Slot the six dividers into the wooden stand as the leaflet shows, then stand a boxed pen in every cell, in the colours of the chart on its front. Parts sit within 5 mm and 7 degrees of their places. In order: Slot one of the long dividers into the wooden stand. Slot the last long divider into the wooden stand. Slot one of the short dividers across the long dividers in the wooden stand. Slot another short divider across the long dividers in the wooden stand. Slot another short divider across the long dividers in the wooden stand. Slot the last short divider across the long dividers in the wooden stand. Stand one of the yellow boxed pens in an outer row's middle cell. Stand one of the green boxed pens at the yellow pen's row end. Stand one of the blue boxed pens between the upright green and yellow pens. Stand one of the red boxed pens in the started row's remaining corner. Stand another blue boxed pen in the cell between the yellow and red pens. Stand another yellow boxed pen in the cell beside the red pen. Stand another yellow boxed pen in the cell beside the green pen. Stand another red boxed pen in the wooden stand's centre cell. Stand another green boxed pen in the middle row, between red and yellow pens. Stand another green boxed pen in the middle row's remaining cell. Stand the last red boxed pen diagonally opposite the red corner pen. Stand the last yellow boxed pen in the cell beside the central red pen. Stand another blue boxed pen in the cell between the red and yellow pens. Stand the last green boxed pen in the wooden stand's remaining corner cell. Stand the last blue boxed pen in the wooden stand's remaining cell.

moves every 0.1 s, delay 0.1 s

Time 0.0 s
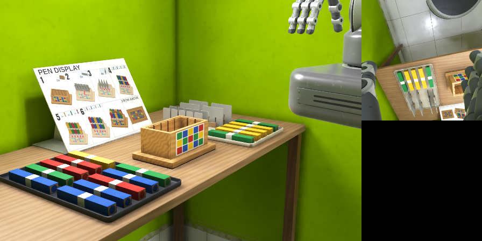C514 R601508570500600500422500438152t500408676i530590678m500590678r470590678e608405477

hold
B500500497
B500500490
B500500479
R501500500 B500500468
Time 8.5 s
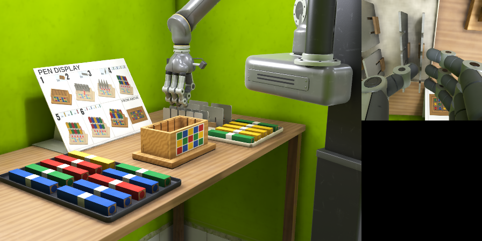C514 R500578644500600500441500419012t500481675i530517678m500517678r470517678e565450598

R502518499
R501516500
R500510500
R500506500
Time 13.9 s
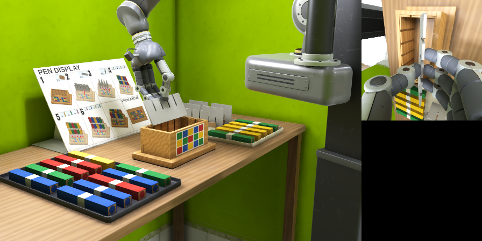C514 R483563585532592477426540554000t500489675i530511678m500511678r470511677e533438571

R502509499
R501504500
R499501501
R497501502
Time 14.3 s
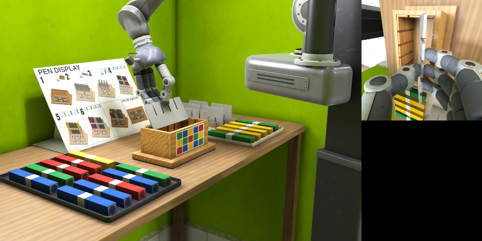C514 R484566585532592476426540555000t500489675i530511678m500511678r470511677e533439572

R496501503
R497501502501500501500
R503499498505500506500
R509496494509500512500e526470490
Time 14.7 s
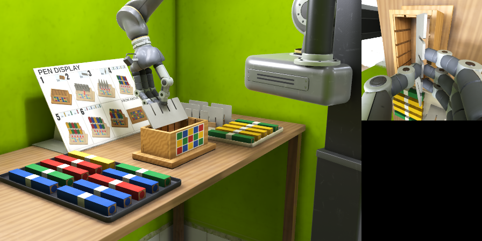C514 R483567586531593478426538555000t500489675i530511678m500511678r470511678e532440572

R512494491511500515500
R513496491510500515500
R513498490510500514500
R513499490509500513500
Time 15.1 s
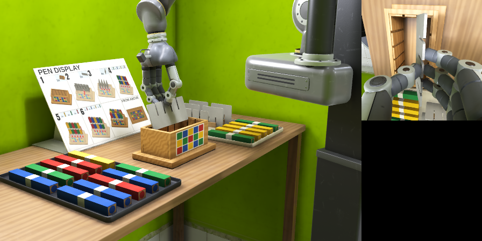C514 R487565582510599493420512559000t500489675i530511678m500511678r470511678e544426566

R512499491508500512500
R509499494507500510500
R505500496
hold
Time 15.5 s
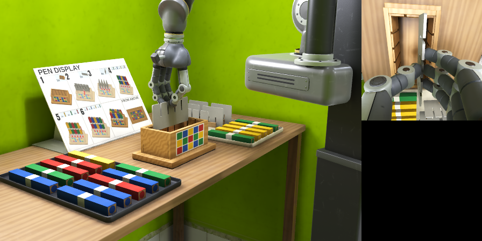C514 R492565579494600505420492559000t500489675i530511678m500511678r470511678e551417557

hold
hold
R500512500500500501500
R501525500
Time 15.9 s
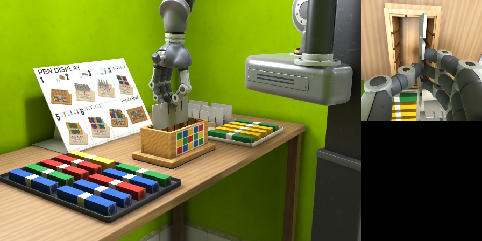C514 R492565579493600505420492559000t500489675i530511678m500511678r470511678e552416556

R501531500501500501500
R500529499
R501522499
R501515500
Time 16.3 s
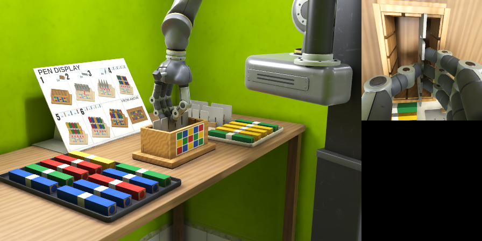C514 R492577579493600505420491559000t500489675i530511678m500511678r470511678e544422560

R500507500
hold
hold
R501500500
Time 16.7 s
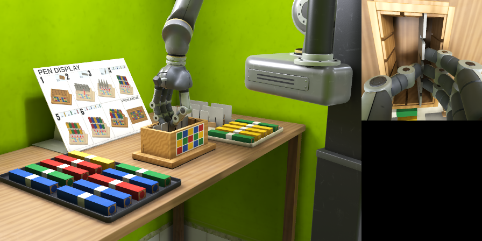C514 R492581579492600506420490559000t500489675i530511678m500511678r470511678e541424561

Rt500508497i500495498m500495498r500495498
Rt500503499i500498499m500498499r500498499
Rt500499500i500501500m500501500r500501500
Rt500498500i500502500m500502500r500502500
Rt500497500i500503500m500503500r500503500
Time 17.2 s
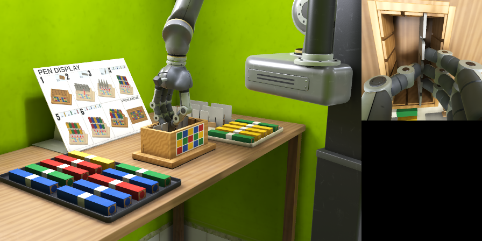C514 R492581579492600506420490559001t500488676i530512678m500512678r470512678e541424560

Rt500496500i500504500m500504500r500504500
Rm500503500r500503500
Rt500497500
Rt500497500m500501500
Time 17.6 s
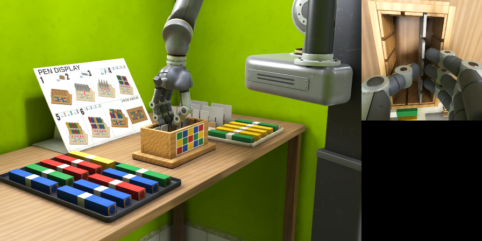C514 R492581579492600506420490559008t500484676i530515678m500516678r470516678e541424560

Ri500501500
R500498500
R500488500
R500477501500499500500r500501500
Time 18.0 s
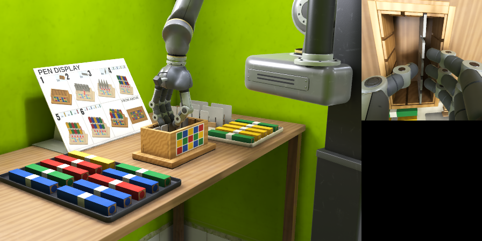C514 R492581579492600506420490559012t500481676i530517678m500516678r470516678e541424560

R502479507501493500500
R503488513500487499500
R503496521500484498500
R505499527500483499500
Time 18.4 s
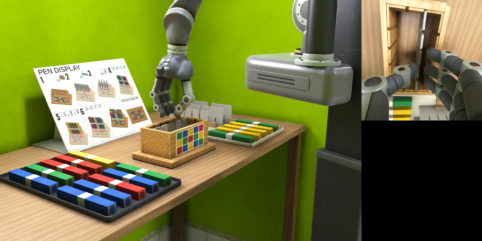C514 R493573582492600506414490551012t500481676i530517678m500517678r470517678e548420561

R506500529500482499500
R506500530500482499500
R506501529500482498500
R505500528500482498500
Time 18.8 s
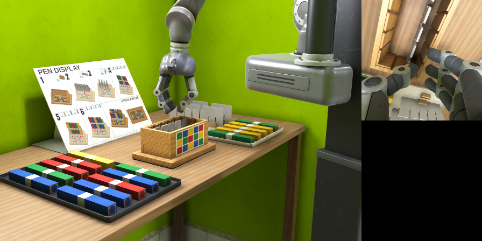C514 R495573594493600504404492525012t500481676i530517678m500517678r470517678e555424570

R505500528500482499500
R506500529500483499500
R506500530501482499500
R505501529501482499500
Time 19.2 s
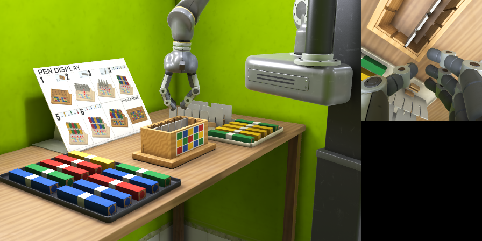C514 R497573607494600501400494498012t500481676i530517678m500517678r470517678e560429579

R505501529501482499500
R505500529500482499500
R505500528500482499500
R506500528501483499500
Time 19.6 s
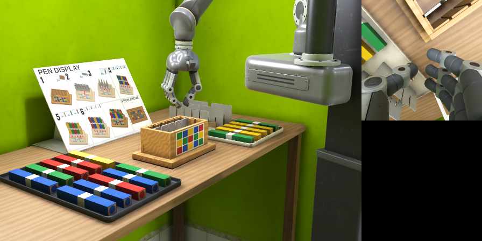C514 R499573618495600501404496473012t500481676i530517678m500517678r470517678e565434586

R505500529501482498500
R505500529500482498500
R505500529500482499500
R506500529501482499500
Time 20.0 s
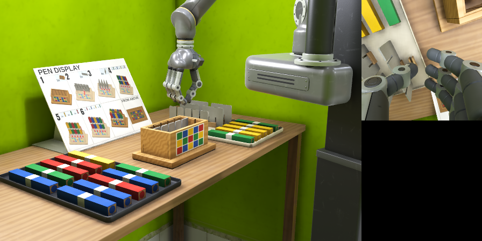C514 R502573632498600499416498445012t500481676i530517678m500517678r470517678e568441592

R505501528501482499500
R504502526501483499500
R505506524501487499500
R504510520500491499500
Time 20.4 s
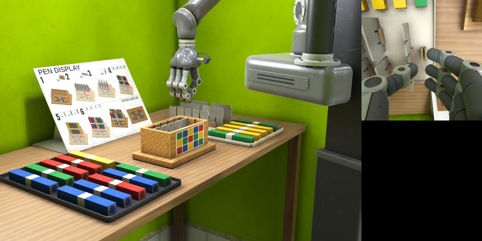C514 R504573645499600500435499424012t500481676i530517678m500517678r470517678e570447597

R503512514500495499500e501516509
R501511509
R501506504
hold
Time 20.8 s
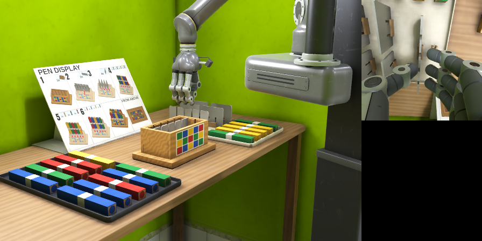C514 R506578652500600499442500419012t500481676i530517678m500517678r470517678e570454601

R500500500
hold
R500501500
R500508500
R500515500
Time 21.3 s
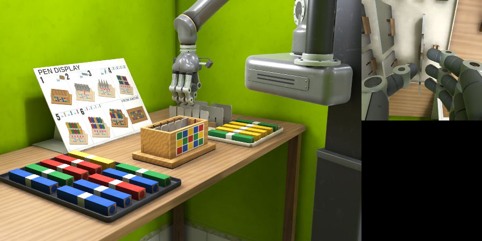C514 R506578652500600500441500419012t500481676i530517678m500517678r470517678e570454601

R500517500
R500514500
R501510499
R501506500
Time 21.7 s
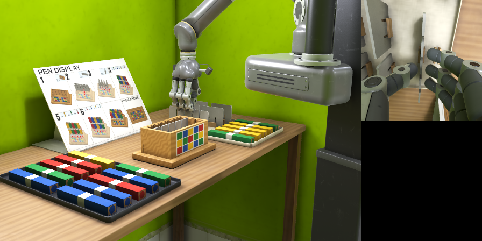C514 R506585652500600499441500419012t500481676i530517678m500517678r470517678e568458602

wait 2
R500500500
hold
Rt500504500i500496500m500496500r500496500
Rt500505500i500495500
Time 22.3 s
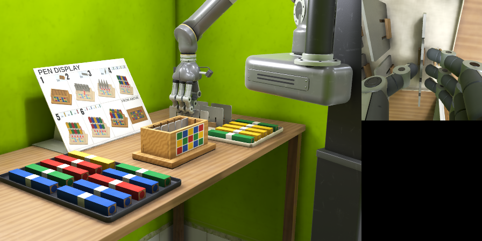C514 R506587652500600500441500419012t500481676i530517678m500517678r470517678e568459603

Ri500495500m500496500r500496500
Rt500505500i500495500m500495500r500495500
Rt500505500i500495500
Rt500499500i500499500m500495500r500495500
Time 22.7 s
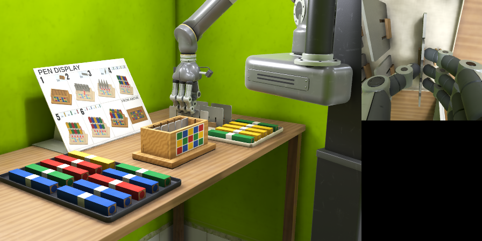C514 R506587652500600500441500419003t500486676i530512678m500512678r470512678e568459603

Rt500501500i500499500m500499500r500499500
Rt500506497i500497498m500498499r500498499
Rt500512495i500494498m500496498r500497498
Rt500514494i500493497m500494497r500495497
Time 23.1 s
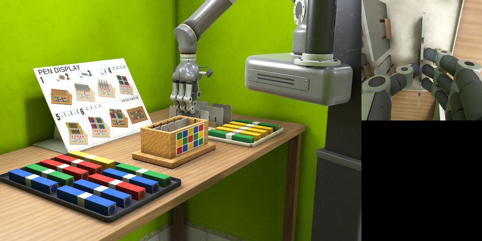C514 R506587652500600500441500419001t500486676i530510678m500510678r470510678e568459603

R500497500
R500483500501502500500r500494498
R500469500501505499500
R499465499500510497500
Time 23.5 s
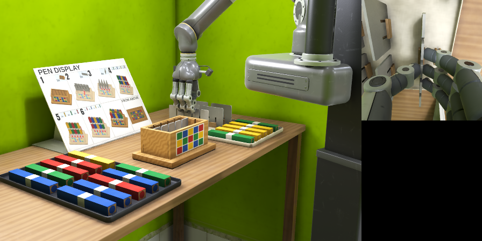C514 R506586652500600500441500419000t500488676i530510678m500510678r470510678e569457602

R498470497500515495500
R497477491501517495500
R495482482501518495500
R494488475500518495500
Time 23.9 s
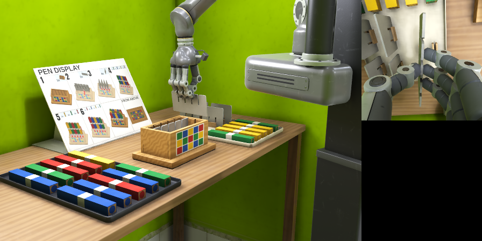C514 R505571650506600501425505433000t500488676i530510678m500510678r470511678e565448596

R493493472500517495500
R493494471500517494500
R493494470500517494500e487491489
R492493470501517495500e488492490
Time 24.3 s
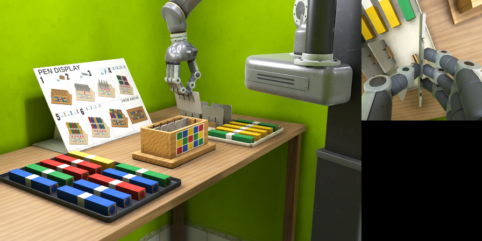C514 R503567638514599499411512456000t500488676i530510678m500510678r470511678e559442590

R493494470501517495500
R493494470500517495500
R493494470500517495500
R493494471500517495500
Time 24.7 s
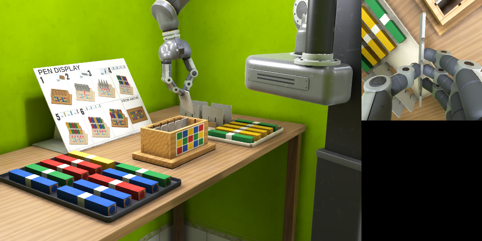C514 R500564625520598496404519481000t500488676i530510678m500510678r470511678e554438585

R493494470500517495500
R493496470500517494500
R493497470500517495500
R493497471501517495500
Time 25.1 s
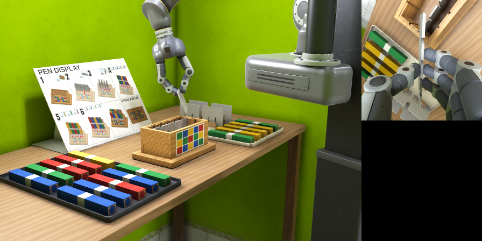C514 R497562611526596490404527507000t500488676i530510678m500510678r470511678e548436580

R493497470501517495500
R493498469500517495500
R493499470500517495500
R494500472500517495500
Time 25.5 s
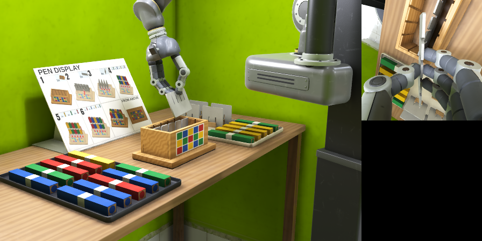C514 R494560598530594484412534532000t500488676i530510678m500510678r470511678e544434576

R494500473500516496500
R495502475500512497500
R495504479500507498500
R496505485500503499500
